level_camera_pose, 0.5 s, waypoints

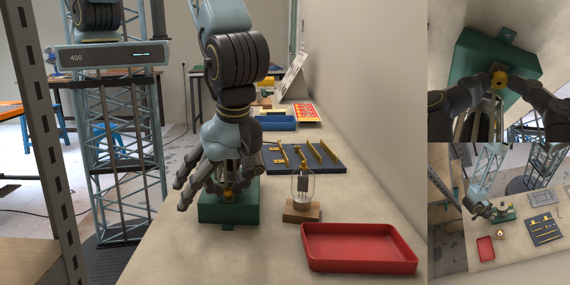R 16 299 612, -6 95 31, -98 0 -21, 18, tips 0 -21 175, 30 100 174, 0 20 178, -30 101 173. Base. Camera 380, -1 31 95, 100 5 0
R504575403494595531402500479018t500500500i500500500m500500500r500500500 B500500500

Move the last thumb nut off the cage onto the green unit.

R504574403486595529411500455003t500518492i500498501m500471487r500494502
